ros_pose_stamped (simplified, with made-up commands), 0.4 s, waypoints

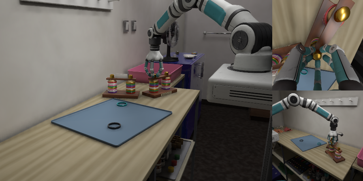R 599 -413 136, -1 0 -100, -66 75 1, 31, tips 0 -23 147, 22 -8 146, 14 19 146, -14 19 146, -22 -8 147. Base. Camera 36 965 443, 43 -86 -27, -89 -45 0
pose: {position: {x: 0.5987, y: -0.4129, z: 0.1359}, orientation: {x: 0.354, y: -0.935, z: -0.002, w: 0.002}}
gripper: {position: 0.0313}
thumb: {thumb_x: 0.0000, thumb_y: -0.0235, thumb_z: 0.1469}
index: {index_x: 0.0224, index_y: -0.0076, index_z: 0.1465}
middle: {middle_x: 0.0138, middle_y: 0.0194, middle_z: 0.1464}
ring: {ring_x: -0.0138, ring_y: 0.0192, ring_z: 0.1463}
little: {little_x: -0.0225, little_y: -0.0075, little_z: 0.1465}
base: {forward: 0.0000, left: 0.0000, turn_left: 0.000}

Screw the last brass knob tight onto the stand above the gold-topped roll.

pose: {position: {x: 0.5989, y: -0.4132, z: 0.1365}, orientation: {x: 0.342, y: -0.940, z: 0.001, w: 0.002}}
gripper: {position: 0.0231}
thumb: {thumb_x: 0.0000, thumb_y: -0.0175, thumb_z: 0.1469}
index: {index_x: 0.0184, index_y: -0.0056, index_z: 0.1465}
middle: {middle_x: 0.0118, middle_y: 0.0154, middle_z: 0.1464}
ring: {ring_x: -0.0118, ring_y: 0.0152, ring_z: 0.1463}
little: {little_x: -0.0175, little_y: -0.0055, little_z: 0.1465}
base: {forward: 0.0001, left: 0.0000, turn_left: 0.000}
